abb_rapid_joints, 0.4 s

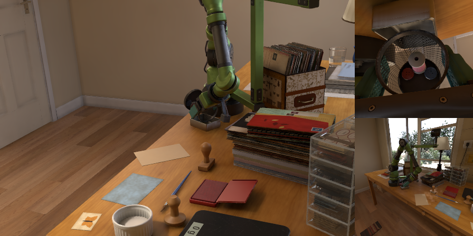R joints -53 28 17 131 -52 87 144, 126 120 61, 7 -76 -65, 98 17 -10, 81. Camera 696 1487 600, -30 -88 -36, -94 35 -6
MoveAbsJ [-53.2,28.3,17.0,131.0,-51.9,86.5,144.1], vmax, fine, tool0;
g_MoveTo 81.0;

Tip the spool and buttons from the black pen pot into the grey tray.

MoveAbsJ [-53.2,34.1,19.5,127.0,-57.1,96.2,144.4], vmax, fine, tool0;
g_MoveTo 71.8;
